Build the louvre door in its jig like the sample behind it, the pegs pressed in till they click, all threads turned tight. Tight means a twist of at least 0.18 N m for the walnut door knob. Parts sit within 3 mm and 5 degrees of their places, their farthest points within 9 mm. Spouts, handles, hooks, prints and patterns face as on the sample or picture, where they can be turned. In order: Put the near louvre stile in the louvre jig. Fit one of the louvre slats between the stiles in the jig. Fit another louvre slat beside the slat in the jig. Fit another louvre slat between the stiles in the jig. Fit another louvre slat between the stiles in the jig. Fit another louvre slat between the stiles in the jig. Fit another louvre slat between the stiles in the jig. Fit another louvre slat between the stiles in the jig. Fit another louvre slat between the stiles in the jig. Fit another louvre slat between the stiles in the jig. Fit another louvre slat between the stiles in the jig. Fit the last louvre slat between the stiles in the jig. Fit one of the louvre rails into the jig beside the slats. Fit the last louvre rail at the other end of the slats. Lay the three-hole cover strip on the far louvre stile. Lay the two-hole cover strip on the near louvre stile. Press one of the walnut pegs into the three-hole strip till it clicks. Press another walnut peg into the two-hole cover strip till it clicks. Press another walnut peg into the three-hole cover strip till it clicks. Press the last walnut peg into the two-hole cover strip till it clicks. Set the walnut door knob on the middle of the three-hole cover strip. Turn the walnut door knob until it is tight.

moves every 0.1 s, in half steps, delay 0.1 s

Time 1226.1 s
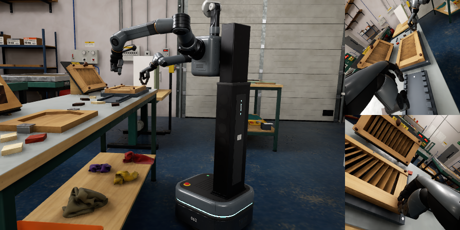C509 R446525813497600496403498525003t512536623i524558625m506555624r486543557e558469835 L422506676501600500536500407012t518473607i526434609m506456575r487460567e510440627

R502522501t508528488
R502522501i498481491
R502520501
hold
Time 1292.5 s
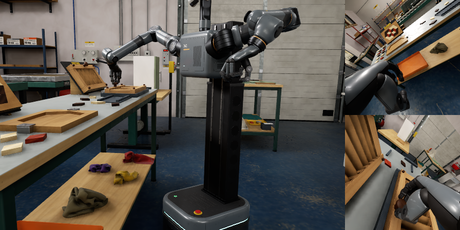C509 R397522773502600502523498597026t517523623i525565624m506567625r486543556e471437763 L559506512500600500599500512012t518473607i526434609m506456575r487460567e628439585

R501498498502402501500m500505500r500499505
R501498498500396500500t500499500m500503499r500499505
R500498500500394500500t500501500r500499505
R501498498499392502500r500499505
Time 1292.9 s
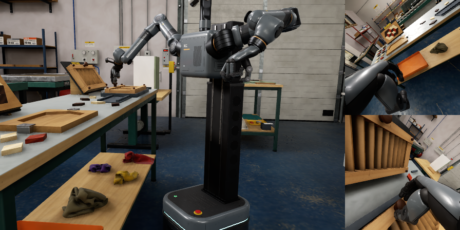C509 R397521773500600503451497587034t517521624i526571624m506571625r487542561e480419757 L559506512500600500599500512012t518473607i526434609m506456575r487460567e628439585

R501498498499394502500r500499504
R504500500500396500500t500502500r500499504
R508502501499406497500r500499502
R508504501499420497500
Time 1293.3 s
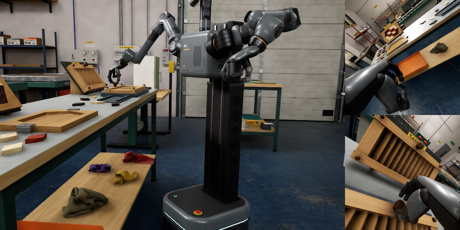C509 R397521772498600503407497536034t517521624i526571624m506571624r487541565e489415758 L559506512500600500599500512012t518473607i526434609m506456575r487460567e628439585

R502504501500452500500
R499502497499482502500
hold
R500498500
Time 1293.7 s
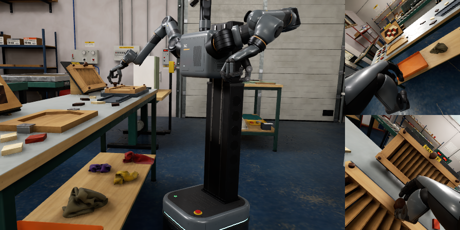C509 R398522772498600501400498499032t517523624i526571624m506571624r487540567e494421764 L559506512500600500599500512012t518473607i526434609m506456575r487460567e628439585

Rt500503500i500498500m500498500
Rt500505500i500496500m500496500
Rm500496500
Rt499500500i500496500m500496500
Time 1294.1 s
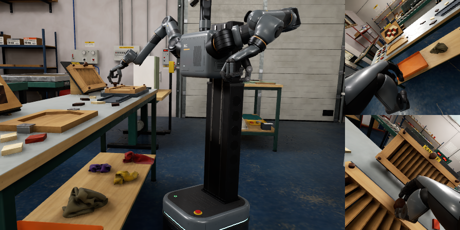C509 R398522772498600501400498499027t517525624i525568624m506569624r487540567e494421764 L559506512500600500599500512012t518473607i526434609m506456575r487460567e628439585

Ri500496500m500496500
Ri500498500m500496500
Rt501510498i500497499m500497499
Rt503527492i499490497m500491496r500500498
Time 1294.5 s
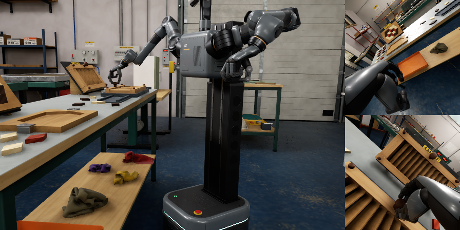C509 R398521772497600501400497499026t516524624i525566625m506565625r487540567e494421764 L559506512500600500599500512012t518473607i526434609m506456575r487460567e628439585

Rt504534487i499486495m500488494r500500497
Rt504532488m500487494
R498500499500502500500i499485495m500486494r500500497
R497498501500512500500t504533487i499483495m500485494r500500497
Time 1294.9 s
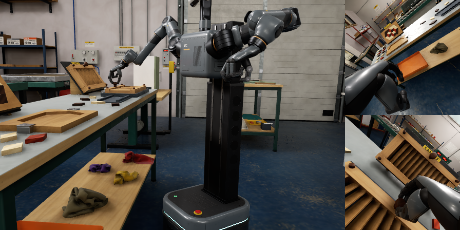C509 R398522772497600501400497499021t516528623i525566624m506565624r487540564e494421764 L559506512500600500599500512012t518473607i526434609m506456575r487460567e628439585

R497498501500524500500t505537484i498481494m500483493
R497500501500536500500t506541481i498479493m500481491r500500497
R497500501500544500500t507542479i498479492m500480490
R497500501500544500500r500500497
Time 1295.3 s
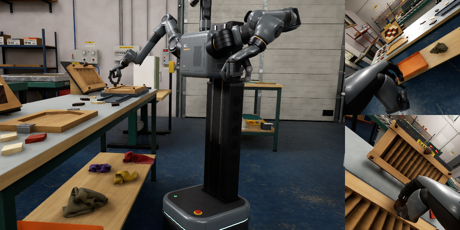C509 R398521772498600501402498519021t515527623i525565625m506565624r487540560e493419762 L559506512500600500599500512012t518473607i526434609m506456575r487460567e628439585

R497498501500540500500r500501498
R497498501500524500500
hold
R497500501500502500500t509542479r500501499
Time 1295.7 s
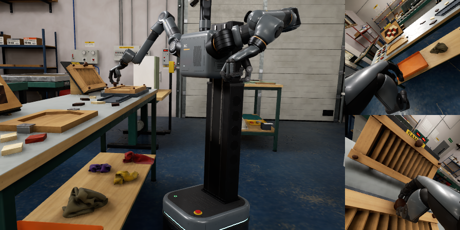C509 R398522772498600502409498541021t515528623i525565624m506565624r487541558e489415757 L559506512500600500599500512012t518473607i526434609m506456575r487460567e628439585

hold
hold
R495498502500544500500
R492498503499590502500e463498478
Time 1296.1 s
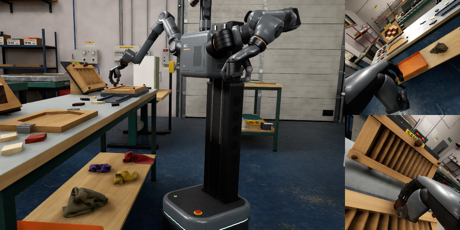C509 R398522772498600502409498542021t515528623i525565625m506565624r487542557e488415757 L559506512500600500599500512012t518473607i526434609m506456575r487460567e628439585

R494498504500606500500
R497500503499596497500
R499500502499560497500
hold
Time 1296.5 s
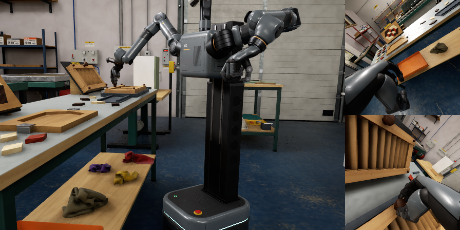C509 R397521772500600502456498590021t514527623i525564624m506565624r487542557e480418755 L559506512500600500599500512012t518473607i526434609m506456575r487460567e628439585

R499500502500504500500
Rt512543479r500501499
R501500503500504500500
R501500503500520500500
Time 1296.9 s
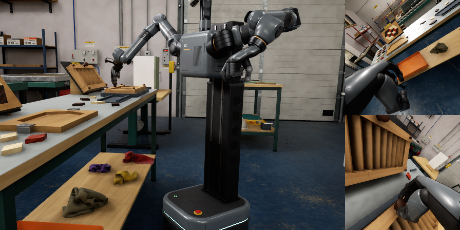C509 R397521772500600503464498593021t514527623i525564624m506565624r486542557e479419756 L559506512500600500599500512012t518473607i526434609m506456575r487460567e628439585

R499500502498536499500
R499500502498528499500
hold
hold
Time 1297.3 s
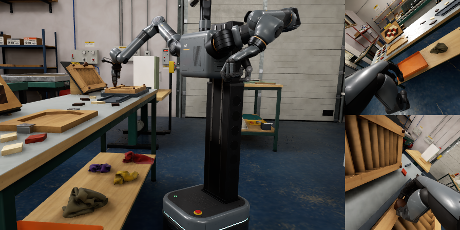C509 R397521772501600502481498598021t514527623i525564624m506565624r486543556e477423758 L559506512500600500599500512012t518473607i526434609m506456575r487460567e628439585

Rt510534487i499485495m500484493
R501498503t503512497i500495498m500494498
Rt500499500i500501500m500501500
R499494502t500499500i500501500
R500480500t500499500i500502500m500502500
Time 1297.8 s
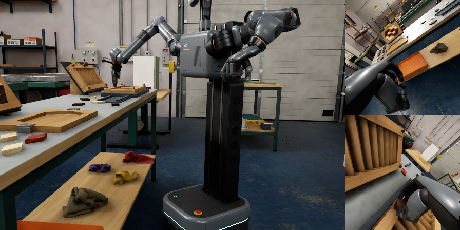C509 R397521773501600502481498598023t514525624i525564624m506565624r486543556e477423758 L559506512500600500599500512012t518473607i526434609m506456575r487460567e628439585

R503466499t500499499i500502500m500503500
R512450498t501495499i501506500m500506500r500499502
R520436498t502491500i501511500m500511500r500499505
R529432497t502491500i501510500m500510500r500497507e549464492
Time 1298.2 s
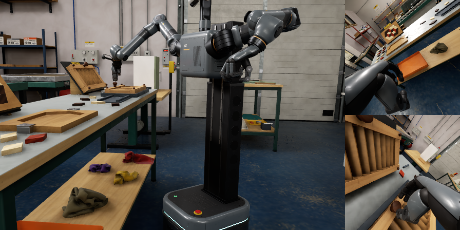C509 R398515773501600502482498598028t514523623i525567624m506569624r486543557e480418756 L559506512500600500599500512012t518473607i526434609m506456575r487460567e628439585

R534436497i501507500m500506500r500498507e554478505
R531450498t501498500r500499505e550488510
R524460499r500500503e539494510
R515472500r500500502e529498508
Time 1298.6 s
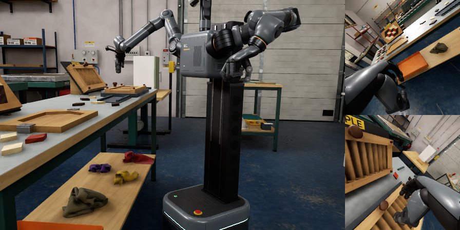C509 R404502772500600502482498598046t516515623i526577624m506578624r487540564e491413756 L559506512500600500599500512012t518473607i526434609m506456575r487460567e628439585

R509482499e518502508
R504490500
hold
hold
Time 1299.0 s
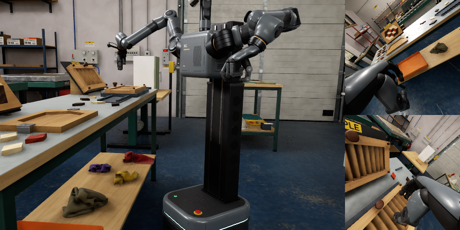C509 R407496772501600502482498598046t516515623i526578624m506578624r487540566e496413757 L559506512500600500599500512012t518473607i526434609m506456575r487460567e628439585

hold
hold
hold
hold
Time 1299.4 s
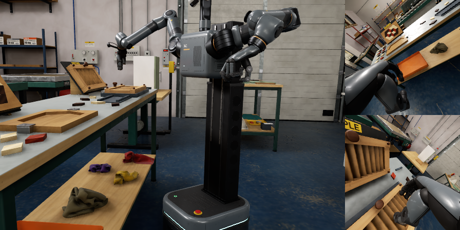C509 R407496772501600502482498598046t516515623i526578624m506578624r487540566e496413757 L559506512500600500599500512012t518473607i526434609m506456575r487460567e628439585

hold
hold
hold
hold
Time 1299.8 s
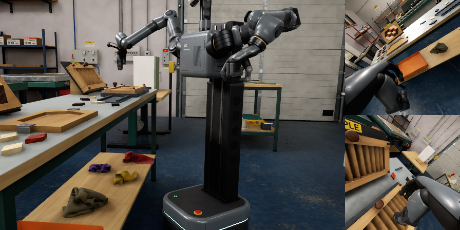C509 R407496772501600502482498598046t516515623i526578624m506578624r487540566e495413757 L559506512500600500599500512012t518473607i526434609m506456575r487460567e628439585

done
